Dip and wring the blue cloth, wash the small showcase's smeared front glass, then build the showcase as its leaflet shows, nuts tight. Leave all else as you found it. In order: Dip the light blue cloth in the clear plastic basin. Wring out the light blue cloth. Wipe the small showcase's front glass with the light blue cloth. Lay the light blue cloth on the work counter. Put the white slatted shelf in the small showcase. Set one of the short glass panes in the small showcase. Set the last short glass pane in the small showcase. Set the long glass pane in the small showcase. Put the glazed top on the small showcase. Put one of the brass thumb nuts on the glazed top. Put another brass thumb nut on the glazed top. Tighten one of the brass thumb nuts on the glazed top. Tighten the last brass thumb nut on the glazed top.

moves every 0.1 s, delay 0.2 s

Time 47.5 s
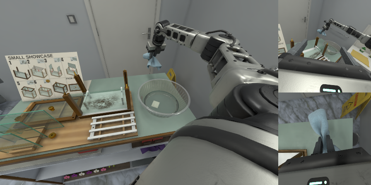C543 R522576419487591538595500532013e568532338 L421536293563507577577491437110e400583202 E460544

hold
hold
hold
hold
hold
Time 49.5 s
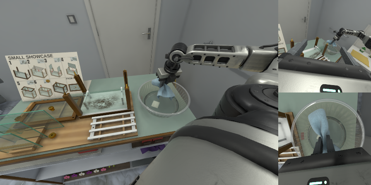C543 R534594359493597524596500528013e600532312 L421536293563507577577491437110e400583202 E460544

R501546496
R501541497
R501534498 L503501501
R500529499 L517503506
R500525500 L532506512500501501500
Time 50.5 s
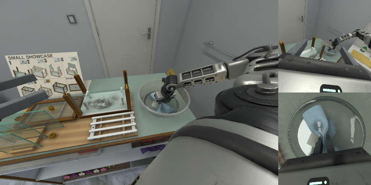C543 R534625356493597524596500528013e595535319 L438539300565508576576493436110e404586207 E460544

R500472500497494499500 L539507514500501501500e513506519
R500465499496493498500 L539507514500501502500e514505519
R500465499496492498500e507498491 L539507514501502502500e516505520
R500465499496491498500 L539507515
R500465499496491498500 L539508515500501501500
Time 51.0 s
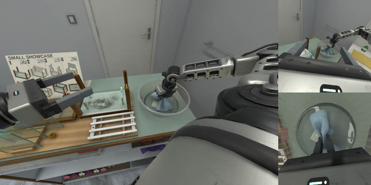C543 R534614355493598519593500536013e598533316 L460543308567509574575495433110e410589217 E460544

R499465497496492498500 L539507514500501501500
R497464496496492498500 L539508514500502502500
R495463494496491498500 L539508514
R492462492496491498500 L539507514500501501500
R490461489497491497500 L539507514500501501500
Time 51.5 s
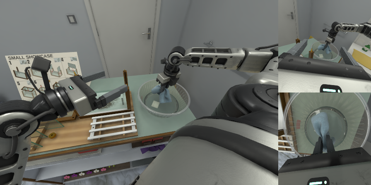C543 R534594354494599511587500549013e600532313 L481548316569511572573498431110e420591228 E460544

R489460488497491497500 L538508515500502502500
R488460487496490497500 L538508515
R488460488496490497500 L536507513501501501500
R489460488496491498500 L523504508
R489463488497492498500
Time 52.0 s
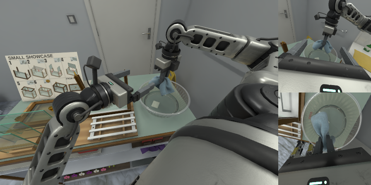C543 R528573348498600504577499563013e596532318 L502552324570512570571499429110e433592238 E460544

R493477492498494498500
R497492497 L499500499
hold
hold
R500500500
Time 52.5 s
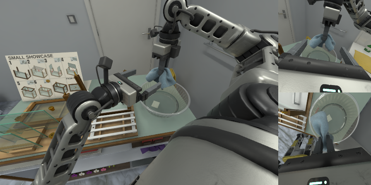C543 R525560344500600500571500570013e589530325 L506552325570512570571500429110e437592240 E460544

hold
hold
hold
hold
hold
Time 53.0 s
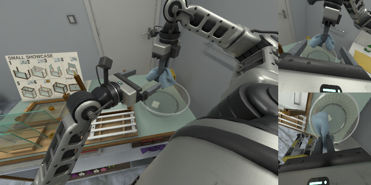C543 R525560344500600500571500570013e589530325 L506552325570512570571500429110e437592240 E460544

hold
hold
hold
hold
hold
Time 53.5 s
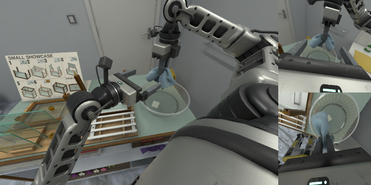C543 R525560344500600500571500570013e589530325 L506552325570512570571500429110e437592240 E460544

hold
hold
hold
hold
Le494497502
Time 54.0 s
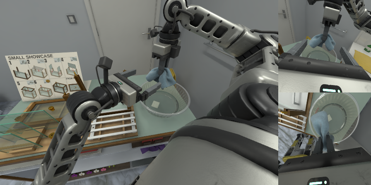C543 R525560344500600500571500570013e589530325 L506552325570512570571500429110e437592240 E460544

Le480490505
Le469482508
Le467478508
Le469476508
Le472474508
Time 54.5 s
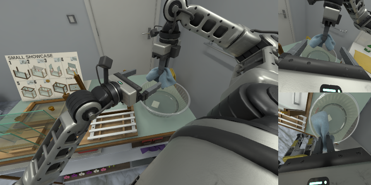C543 R525560344500600500571500570013e589530325 L506552325570512570571500429110e430587241 E460544

L500500501e475474507
L509501510e493480513
L523503523e516488521
L532503530
L533503532
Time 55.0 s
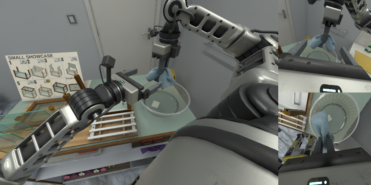C543 R525560344500600500571500570013e590530325 L509552328570512570571500429110e418575246 E460544

L532503531e530486524
L531504530500500500479
L524507524
L516512516500500500465
L509516509
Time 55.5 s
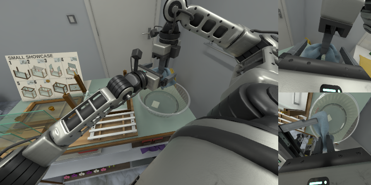C543 R525560344500600500571500570013e589530325 L526555345571512570570500429096e434569259 E460544

L505517505500500500490
L502518502
L500519501500500501497
L499514500
hold
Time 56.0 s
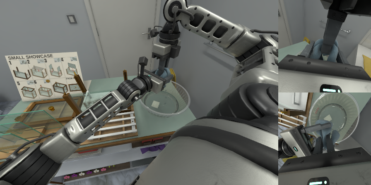C543 R525560344500600500571500570013e589530325 L529563348571512570570500429063e440569261 E460544

hold
L500500500500500500490
L500500500500500500490
L500500500500500500490
L500500500500500500490
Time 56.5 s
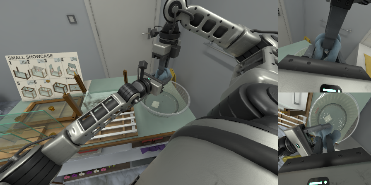C543 R525560344500600500571500570013e589530325 L529566349571512570570500429053e440570260 E460544

L500500500500500500490
L500499500500500500490
L500499500500500500490
L501499499500500499490
L501499499500500499490
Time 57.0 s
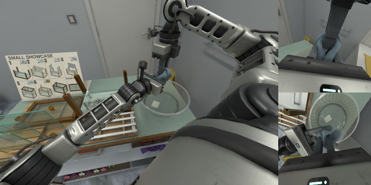C543 R525560344500600500571500570013e589530325 L529566349570512570570500429030e440570260 E460544

L501499500500500500490
L501499500500500500490
L500499500500500500490
L500498499500501500490
L500498499500501500490
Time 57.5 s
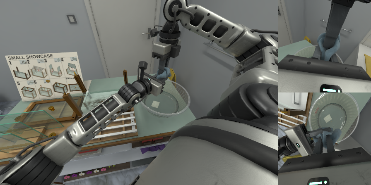C543 R525560344500600500571500570013e589530325 L529566349570512570571500429020e440571260 E460544

L501499500500500500491
L501499500500500500491
L501499499500500500491
hold
hold
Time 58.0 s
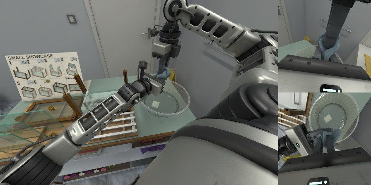C543 R525560344501600500571500570013e589530325 L529566349570513570571500429018e440571260 E460544

hold
hold
hold
hold
hold
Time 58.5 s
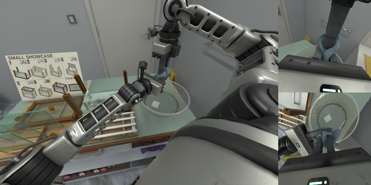C543 R525560344501600500571500570013e589530325 L529566349570512570571500429018e440571260 E460544

R499502501500522501500
R499502501500544501500
R500501501501553500500
R500501501501556500500
R500502501500557500500 L500499500
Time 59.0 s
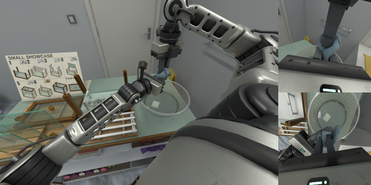C543 R525560344500600499593500538013e589530325 L529566349571512570570499429016e440571260 E460544

R500502502500557500500
R500501502501557499500
R500502501501558499500
R500502501500558500500
R501502501500554500500
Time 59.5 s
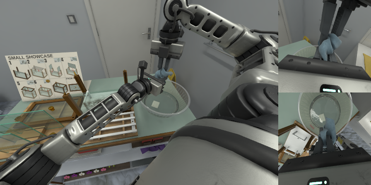C543 R524560344500600500583500444013e589530325 L529566348571512569570500428015e439570260 E460544

R501502501500536500500
R500502501501517499500
hold
hold
hold
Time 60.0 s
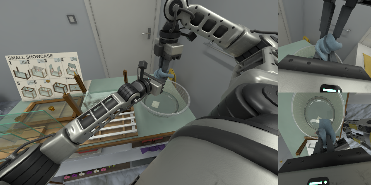C543 R524560343500600500538500408012e589530325 L529566348572512569569500428016e439569260 E460544

R501502502500486500500
R501502502500468500500
R501502501501460500500
R501502501501457499500
R501502500501456499500
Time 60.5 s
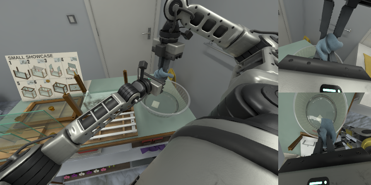C543 R524559344499600499565500424013e589530325 L529566349571513569570500429015e439570260 E460544

R501503500500455500500 L499499500501500500540
R501503500500455500500 L499499500500500500540
R500502501500454500500 L499499500500500500540
R500501500500454500500 L500501500500500500540
R500500500500458500500 L500502500500500500540
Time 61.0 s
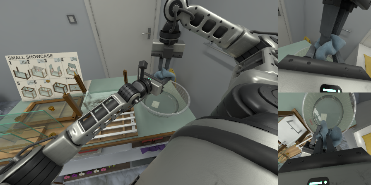C543 R525560344500600500600500495012e589531325 L529565349570512570571500429055e440571260 E460544

R500500500500474500500 L500501500500500500520
R500500500500490500500 L497500498
L485496486
L471492473
L465490466499500500500
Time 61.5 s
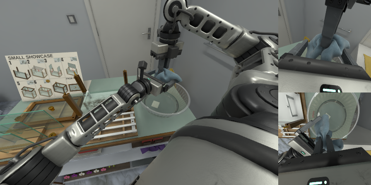C543 R525560344500600500591500542012e589531325 L528565347570512570571500429105e440571259 E460544

L465490467499499501495e465509477
L466491471497496502500e471507478
L465492476495494502486
L465493481492491503500
L465495485490488504490
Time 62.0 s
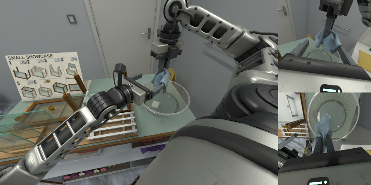C543 R525560344500600500591500542012e589531325 L510560331567515573573499432090e424578248 E460544

L465495488489486505500
R497501498501500500500 L465495488489486505489e488491499
R483509491503503501500 L465495488488486506500
R469517483505506502500 L464495488488485506490
R462521479506508502500e480501516 L464495488488485505500e495492504
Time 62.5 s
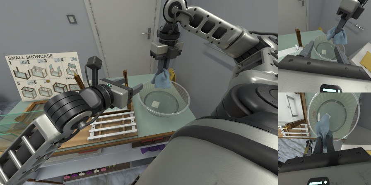C543 R523561343500600501591500541012e589531325 L491557323548534581587495451069e416578242 E460544

R462521478507508503500 L464495487489485504490e490485504
R463520480508508503500 L465496486489485504500
R466520483509507503500 L464496486489485503491
R468518488511506504500 L464497485489485502500
R471516491512505504500 L465498484489485502500e487481500
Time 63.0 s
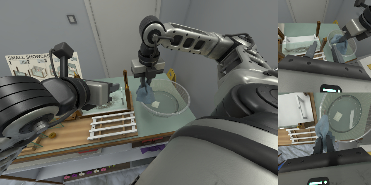C543 R504572332497599514596499528012e577532333 L472554316522554582597495477040e410570244 E460544

R474515494513504503500 L466498483489484501500e479473497
R476514497515502503500 L465499483490484500500e476468493
R477513499516501504500 L465500483490484499500e474468488
R478512500516501504500 L465500482491484498500e477469485
R478511500516501504500e464503505 L466500481491484498500e478470482
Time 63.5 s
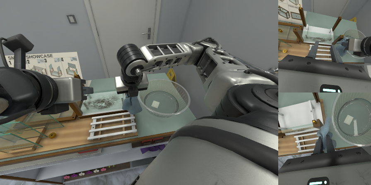C543 R489580329492592538598499522012e559536341 L453553307499569573600495507040e401558243 E460544

R479511501515500504500e464497504 L466501480491483497500e481471480
R481510504512500503500e471494502 L466501480492483497500e481472477
R484510508507500502500e480494501 L467501480492483497500e483473475
R487510513502500500500e492497500 L467501480492483497500e485472474
R487509514497500499500e499500500 L467501480492483496500e486473473
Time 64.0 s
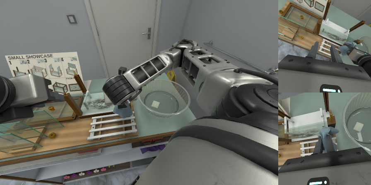C543 R478587330487579560598500521012e541538343 L434554297482579558592493538040e390542232 E460544

R475507506e481502499 L467501480492483496500e488476473
R459503497e460502497 L468502479493484497500e491477472
R450502494e451503493 L468503478493483497500e493478472
R449501493e453503490 L468502478494483496500e496482473
R450501493e455503487 L470502478495483497500e497488475
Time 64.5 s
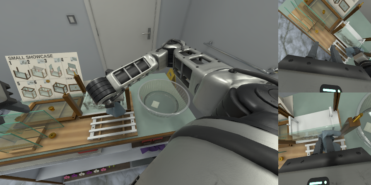C543 R464590332488580559598499521012e531537343 L417555285472588539575495566040e383529218 E460544

R450500494e457502484 L471503477495482497500e497492475
R449501494e458502482 L472504476496482497500e498492475
R453501494 L475504478497483498500e499496479
R470500497 L484502486498490499500
R488499500
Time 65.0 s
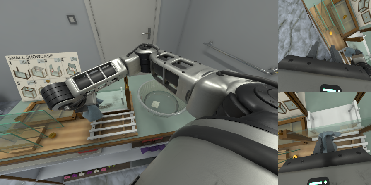C543 R437591328488580559598499521012e506539335 L401556273467592521549497587040e381522203 E460544

hold
L501501501500500500500
hold
hold
hold
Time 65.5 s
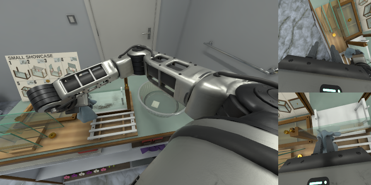C543 R432591327487580559598500522012e500539332 L399557270467593518544498590040e381522200 E460544

hold
R494509502 L489502490499492499500
R492518501 L478504479498484498500
R511515504 L474506473498481498500
R535506509 L476506473499482498500
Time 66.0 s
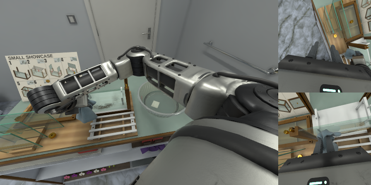C543 R431594326487580559598500521012e499540331 L395557267466593515537498593040e381522198 E460544

R549501511 L478505474500482499500
R552501511 L478505473500481499500
R551501511 L477507472499481499500
R551500511 L478507471499481499500
R551500511e545495510 L480506469499482499500
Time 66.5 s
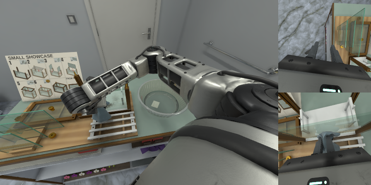C543 R450596330486580559597500522012e514541338 L383560253467594502503499600040e382526185 E460544

R548502510e544495507 L481506467500483499500
R531510507 L483507464500483499500
R509519504 L484508462500483499496
R482515499 L485508460499483499500
R462507495500501500500 L487508457499484500497
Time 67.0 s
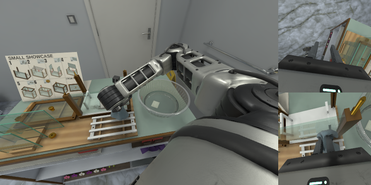C543 R471599333487580559598500522012e535541343 L372564234470595491470499595039e385529171 E460544

R451501494 L489509452500485500500
R449500493e453502487 L491510449500485500497
R449499493 L493509447500486500500
R450500494 L494510447500486500497
R451500493e478502490 L494510446499486500500e532507469
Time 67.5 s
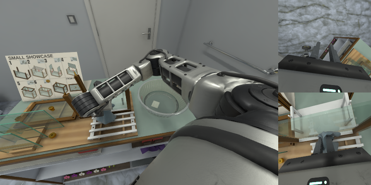C543 R450602330488580559598499521012e517544339 L366569209475595483443500582030e396531152 E460544

R455502494e464502479 L494510446499486500497
R479510498 L494510446500486500500
R507515503 L494509449500487500500e530495479
R532513508 L497504469499492500500
R545506511 L500500490499497500500
